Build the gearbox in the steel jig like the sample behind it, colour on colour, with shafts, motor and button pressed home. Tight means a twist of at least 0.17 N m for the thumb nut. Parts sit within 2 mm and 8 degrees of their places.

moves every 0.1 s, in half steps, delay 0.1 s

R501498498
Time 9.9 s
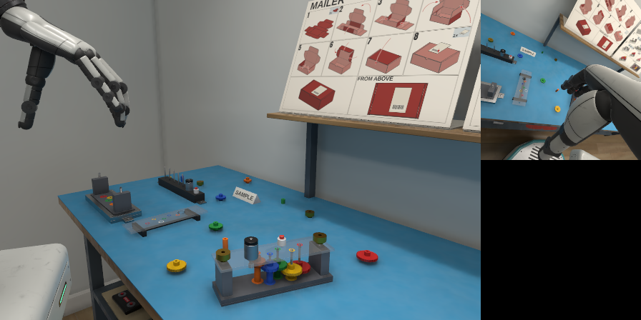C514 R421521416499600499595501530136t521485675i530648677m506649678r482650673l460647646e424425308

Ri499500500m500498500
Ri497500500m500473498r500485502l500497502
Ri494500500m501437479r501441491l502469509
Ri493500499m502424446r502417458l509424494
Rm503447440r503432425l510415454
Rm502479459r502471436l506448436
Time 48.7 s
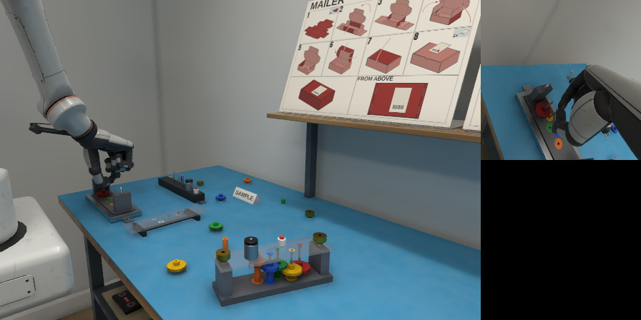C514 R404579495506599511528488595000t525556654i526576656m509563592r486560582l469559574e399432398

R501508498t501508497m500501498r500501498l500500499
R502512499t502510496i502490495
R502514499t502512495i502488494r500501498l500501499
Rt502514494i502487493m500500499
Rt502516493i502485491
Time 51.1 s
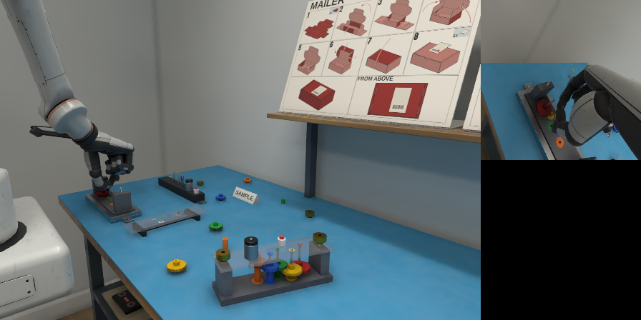C514 R404581495506599510527489595000t525556654i528575656m509564589r486561580l469560573e399433400

R502500501
R502500501
hold
hold
Rt503514493i501488492
Rt501505498i500496498
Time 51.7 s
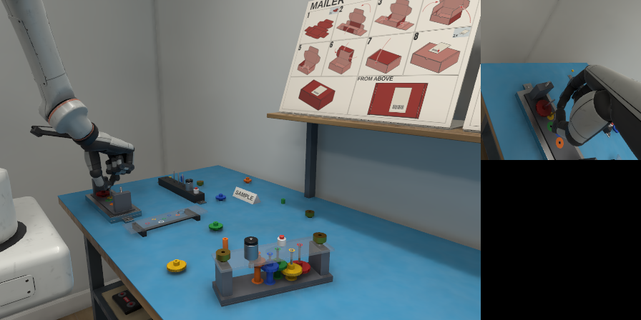C514 R404581495506599510527489595000t525556654i528575656m509564589r486561580l469560573e399433400

R502498499t500499500i499500500
R502494499t500498500i499501500
R501480498t500498500i500502500
R501462498t500498500
R501440498t500495500i500507500m500499502r500499502l500499502
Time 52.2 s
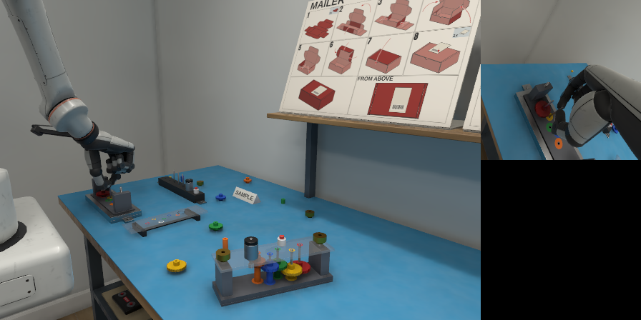C514 R404579495506599511528488595000t525553654i528577657m509564589r486561580l469560573e399433399

R503430503500502500500t500492500i498510500m500499508r500500505l500500504
R515448529498508501500t500494500m500499508r500497508l501498505
R530474560498516501500i498504500m500500509r500499504l502497508
R540500582496520501500m500500508r500496506l501497506
R544510587499522502500i499500500m500500506r500497505l501498504
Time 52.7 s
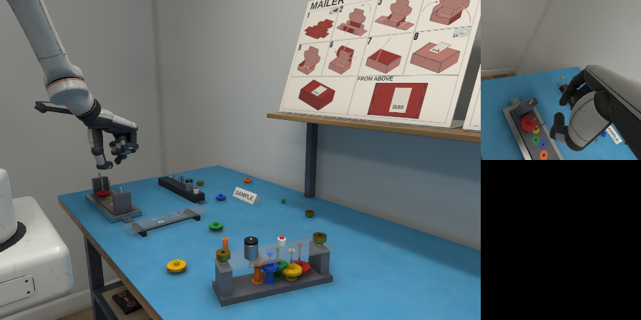C514 R407566502506599510533489594008t525546654i526587657m509562598r486559587l469557579e399430392

R545514589501522502500r500498504l500500503
R545516589500524500500m500500502r500500503
R543518592500524500500r500501502
R542522588502524499500l501500501
R542524588502524499500
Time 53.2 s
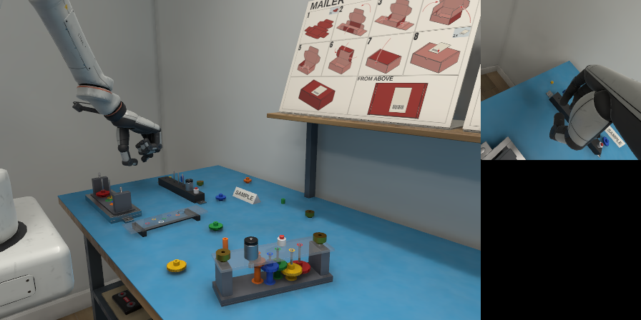C514 R419571526505600506552492585008t525545654i525587657m509562605r486556593l469556584e401441414

R542528588502524499500
R543532585502524501500
R543538583502524501500
R539544576502522499500
R530548562504520499500
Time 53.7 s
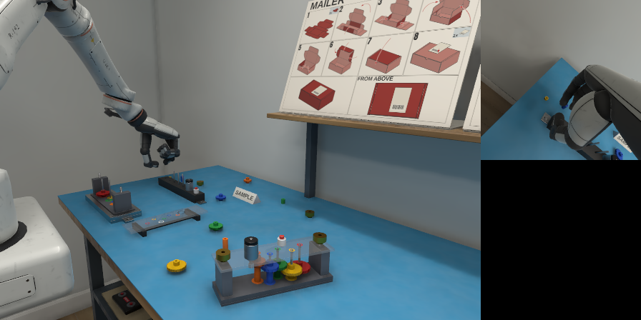C514 R430580550504600504569495572008t525545654i525587657m509562605r486557594l470556585e404460434

R520544540504516499500
R511536518503510497500
R504518505503504497500
hold
R499498498
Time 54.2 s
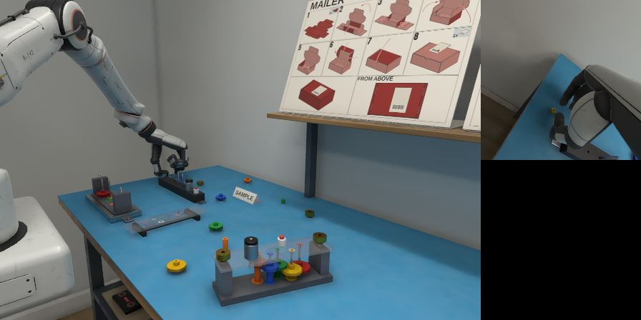C514 R434590560504600503577495563008t525546654i525587657m509562605r486557594l470556585e405475443

hold
hold
R498502501
R495508506
R495510504
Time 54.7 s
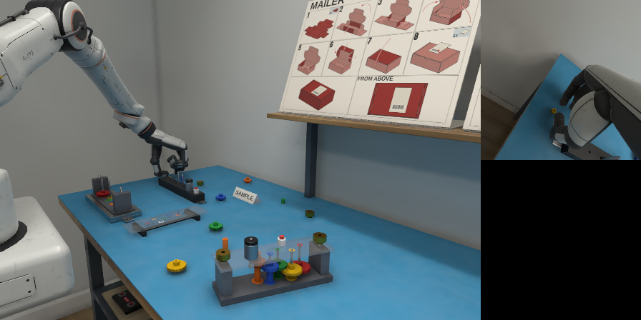C514 R434591560505600504577494563008t525546654i525587657m509562605r486557594l470556585e404475443

R498510501
R499504498
hold
hold
hold
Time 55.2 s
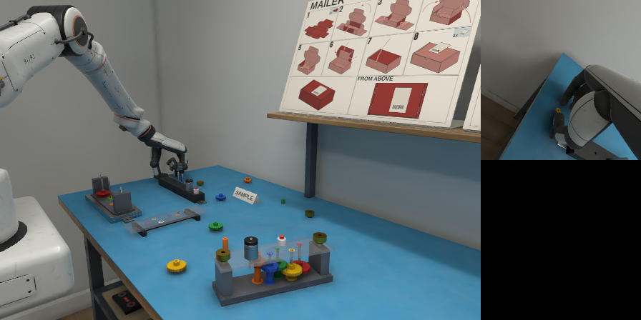C514 R433593561505600504577494563008t525546654i525587657m509562605r486557594l470556585e404477444

hold
hold
R499496496
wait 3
Rt499503500i500497500
Rt500505500i501495500
Ri501495500
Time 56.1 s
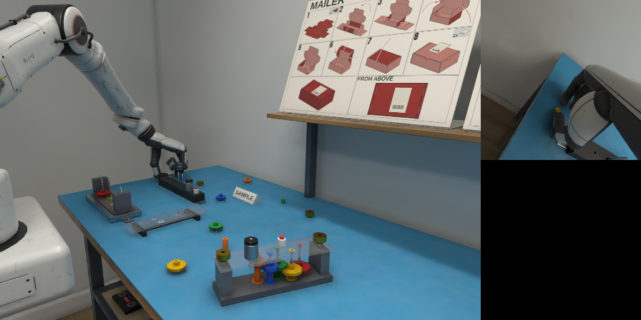C514 R433593561505600504577494563005t524547654i525586657m509562605r486557594l470556585e404477444

Rt500503500i500495500
Rt500502500i500495500
Rt500503500i501495500
Rt500503500i501495500
Rt500504500i501495500
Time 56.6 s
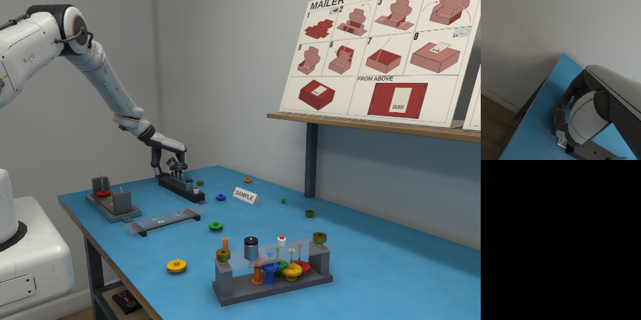C514 R433593561505600504577494563000t525552655i526578657m509562605r486557594l470556585e404477444

Rt500499500i500499500
Rt500502498i500497498m499500499r500500499l500500499
Rt501504497i501496496m500500495r500500496l500500496
Rt501506497i501495497l501500496
R499494496m500500495r500500496l501501496
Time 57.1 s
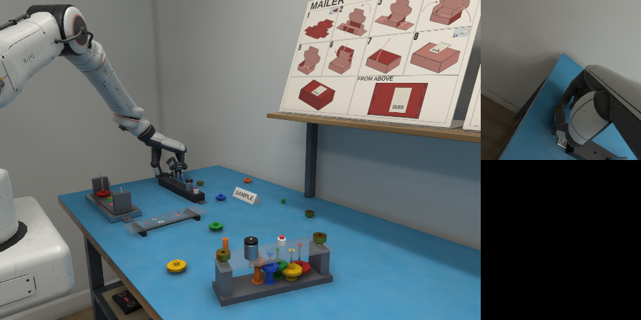C514 R433593561505600504577494563000t524552654i527577657m509562602r486557591l470556582e404477444

R496480495500498500500t501507497m500500496r500500496l501501496
R494464487500496500500i501494497m500500496r500500496
R486450467500490500500m500500496r500501496l500501497
R478444444500484500500m500500496r500501496l500501497
R470444425500482500500m500500496r499501496l500501497
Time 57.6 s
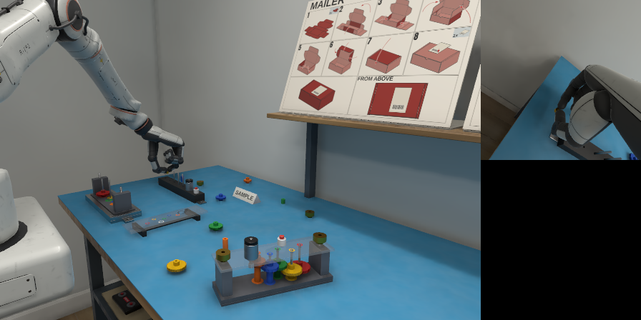C514 R431585556505600505574493567000t524552654i527577657m509562595r487557585l470558577e404470441

R465450414498482501500m500500496r499501497l500501497
R461458409498480501500
R461462407499480502500m500501497r500502498l500501498
R462468405499480502500
R462470405498480501500
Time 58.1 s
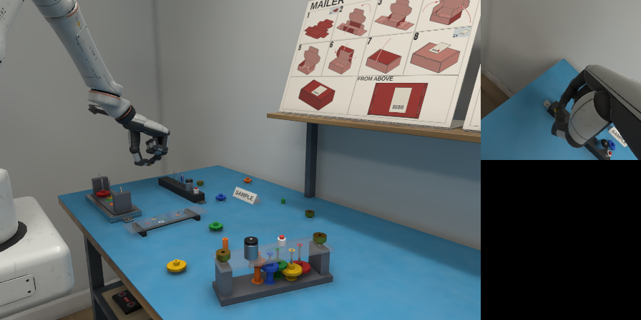C514 R421573533504600507561492579000t524552654i527577657m509563590r486559580l469559573e402447422

R461474403496480501500m500501500r499502499
R461478403496482501500
R461480403498482501500
R461484401498480501500
R462492405496480501500
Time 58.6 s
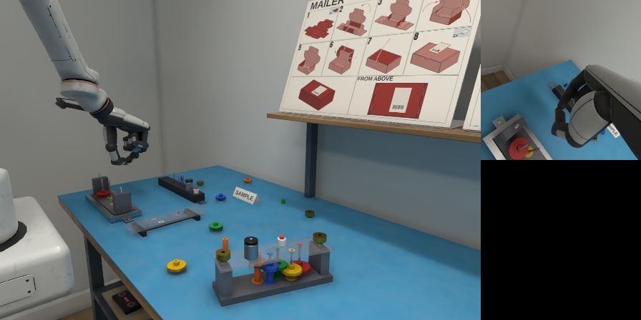C514 R411566508504600507545492589000t524552654i527577657m509564589r485561579l469560572e400433400

R465504416496484501500
R479522450499490502500
R494534479
R501528496497498503500
hold
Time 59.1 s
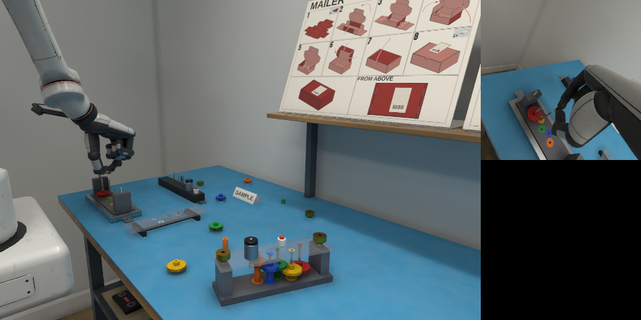C514 R405570494503600507536493593000t524552654i527577657m509564589r485561579l469560572e399429389

hold
hold
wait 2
R502500499
R504500499
hold
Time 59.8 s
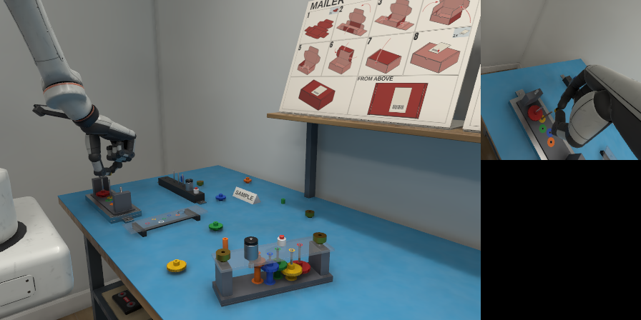C514 R405570494502600506536493593000t524552654i527577657m509564589r485561579l469560572e399430391

hold
hold
R496508501
R492514502
R494514502
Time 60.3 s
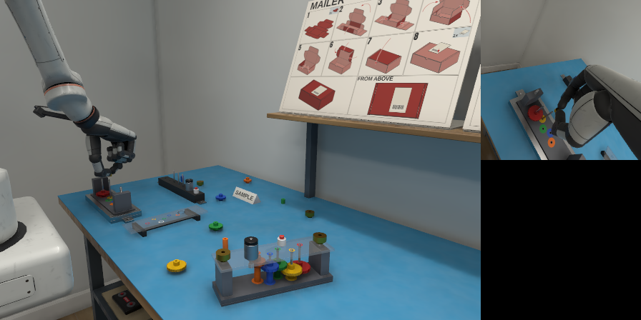C514 R405572495502600506536494593000t524552654i527577657m509564589r485561579l469560572e399430391

R498508499
R499508498
R501506498
R501504498
R501500498
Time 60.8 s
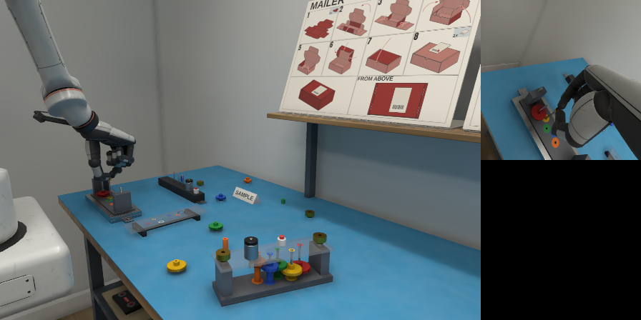C514 R404574495502600506536494593000t524552654i527577657m509564589r485561579l469560572e399431395

hold
hold
R499514498
R499530498
R499544498
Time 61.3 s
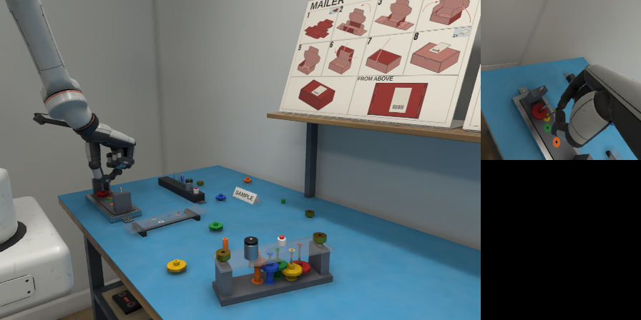C514 R404577495502600506536494593000t524552654i527577657m509564589r485561579l469560572e399431396

R499548498
R499542498
R499530498
R501516498
hold
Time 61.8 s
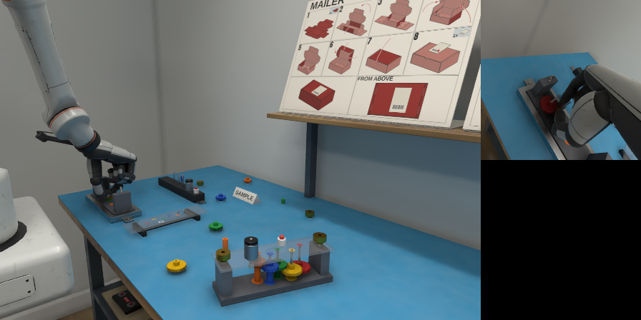C514 R404588495502600506536494593000t524552654i527577657m509564589r485561579l469560572e398436406

hold
hold
Rt501503499i500497499
R499494498t500501500i500499500
R499478498t500499500i500501500
R501460498t500498500i500502500
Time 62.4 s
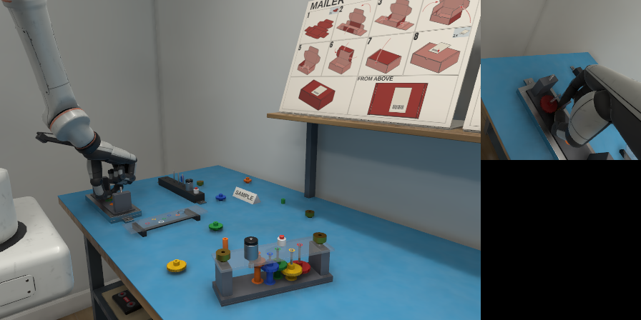C514 R404587495502600506536494593000t524552655i526577657m509564589r485561579l469560572e398436406

R501436498t500497500i500503500
R503420497t500494500i499508500m500499505r500498503l500499502
R505416494500502500500t500489500i498512499m500498510r500497509l501497507
R510426491500506500500t499485500i497516499m500498511r500499507l500498505
R522452477498518501500t499487500i498514500m500500508r500499504l501498507
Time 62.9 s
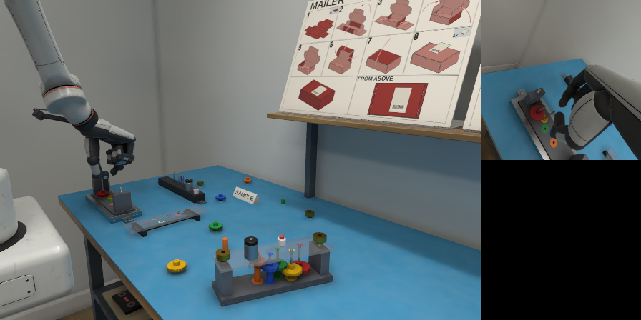C514 R405571494502600507537493593007t524545655i526586657m509563595r486558583l469558575e399430391

R537480462498530501500t499493501i499509500m500500506r500500503l501499506
R544498452498536499500t500498500l501498504
R546502451498536499500r500500503l501500502
R546504451499538498500r500500503l501500501
R546504449500538500500r500500503
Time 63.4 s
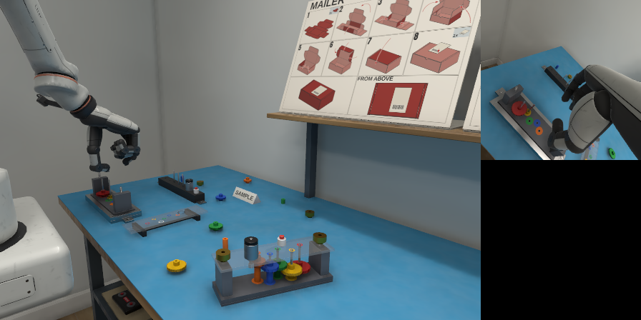C514 R413564485503600506559494581026t523533655i524600656m509562605r486558590l469555583e399427381

R544504450498538501500r500500503l500500501
R546506449498538499500
R544506450498536499500
R543506448498536499500
R543508446498538499500
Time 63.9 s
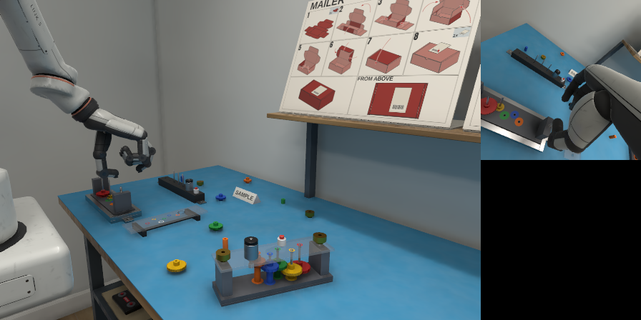C514 R425566472504600504583494556026t524533655i524600656m509562605r486558594l469556585e400426378

R540508445499538498500
R538508445499538498500
R540508445498538501500
R540508445498536501500
R538508445498536499500
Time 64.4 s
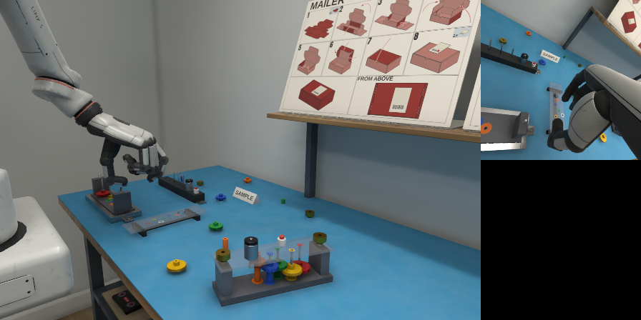C514 R436568458505600502597495524026t524533655i524600656m509562605r486558594l469556585e400426377

R536508444498538499500
R534510444500538500500
R533510442500536500500
R535510442498536499500
R533510442498538499500
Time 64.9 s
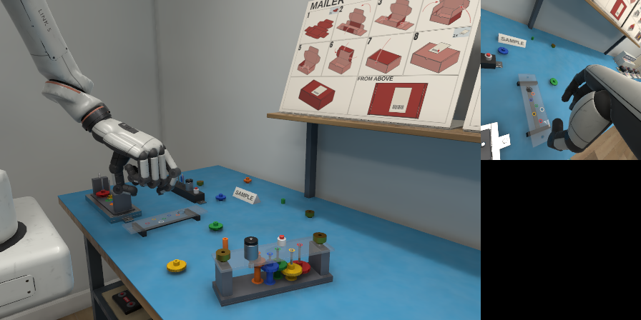C514 R445570443504600501599496491026t524533655i524600656m509562605r486558594l469556585e402426377

R533510442498538501500
R531510441500536500500
R531512441499536498500
R531512441498536499500
R529512444498536501500
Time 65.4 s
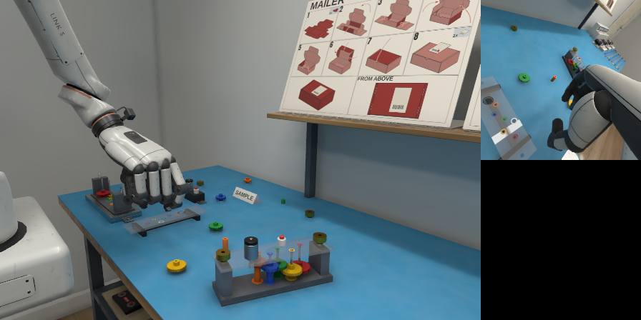C514 R453573428504600499590496457026t524533655i524600656m509562605r486558594l469556585e404427379

R527514442500536500500
R527514442499536498500
R529516442498536499500
R527518442498536499500
R526524445500538500500
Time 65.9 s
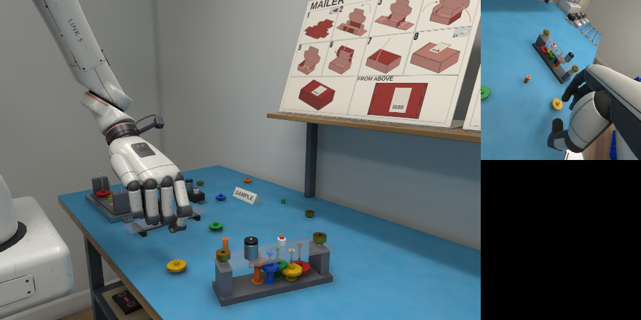C514 R461577412503600497571496430026t524533655i524600656m509562605r486558594l469556585e409428383

R524528447500536500500
R516532462498526499500
R508534479498516499500
R502524493499508498500
hold
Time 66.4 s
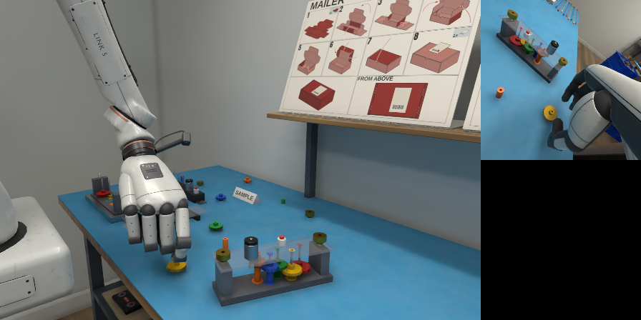C514 R466585401501600497549496413026t524533655i524600656m509562605r486558594l469556585e418431390

hold
hold
hold
hold
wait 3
R502508501
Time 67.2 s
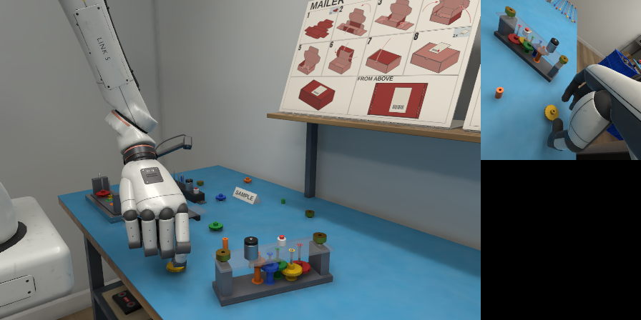C514 R466587401502600497548496412026t524533655i524600656m509562605r486558594l469556585e418432391

R506518505
R507526504499500502500
R505526503
R505522503
R502514499
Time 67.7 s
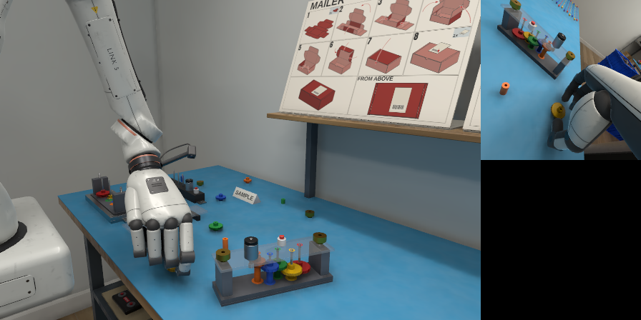C514 R467592402501600496548496412026t524533655i524600656m509562605r486558594l469556585e422435396

R499508498
hold
hold
Rt500504501i500497500
Rt500506500i500495500
Ri501495500
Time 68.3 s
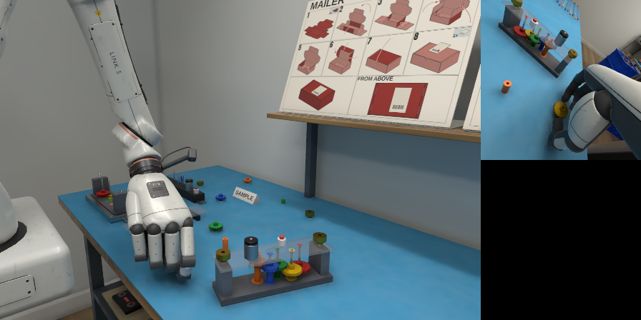C514 R467594402501600496548496412024t524535655i524598656m509562605r486558594l469556585e424436398

Ri501495500
Ri501495500
Rt500502500i500495500
Rt500499500i500499499r500500499
Rt500502499i500497498m500500497r500500497l501500497
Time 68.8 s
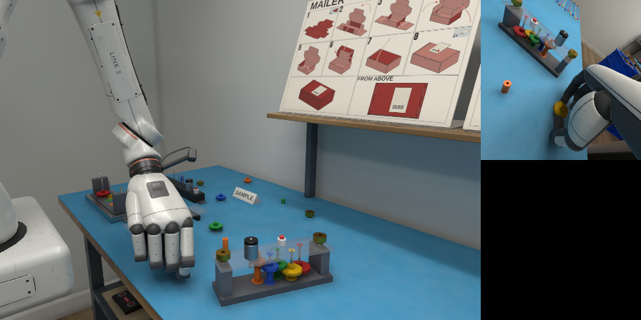C514 R467594402501600496548496412017t524539654i524592657m509562605r486558594l469556585e424436398

Rt501505498i501494497m500500495r500500496l501501496
Rt501506498r500500496
R500496500t501508498i501493498m500500495r500500496l501501496
R499480502500496500500m500500496r500500496
R496464507500488500500m500500496r500501496l501501497
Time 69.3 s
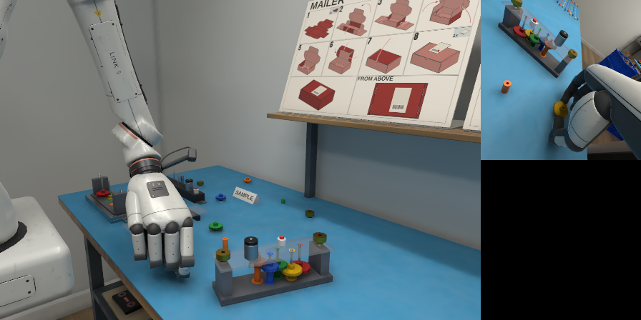C514 R467593402501600496548496413015t524540654i525591656m509562598r486558588l470557579e424436398

R486456523500476500500m500500496r500501496l500501497
R476458540500468500500m500500496r500501496l500501497
R469464551500464500500m500500496r500501496l500501497
R467470553500462500500m500501496r500501497l500501497
R469474557500462500500
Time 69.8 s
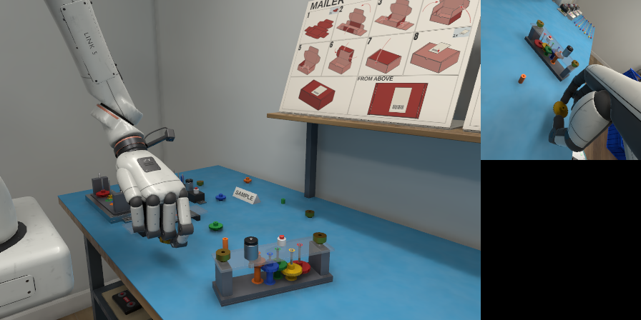C514 R462583412503600496569495428015t524540654i525591656m509562592r486559582l469558574e413430390

R467478558501462502500m500502498r499502498l500501498
R465480558502462501500
R466482556502464501500
R467482558502462501500
R467482558501462502500
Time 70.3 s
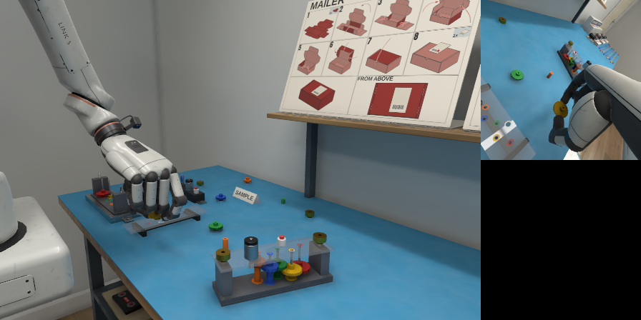C514 R453577428504600497590495457016t524540654i525591656m509564589r486561580l469560572e406428385

R464482556501464502500
R464484556502464501500
R464486556502462501500
R462486557501462502500
R462484557501462502500
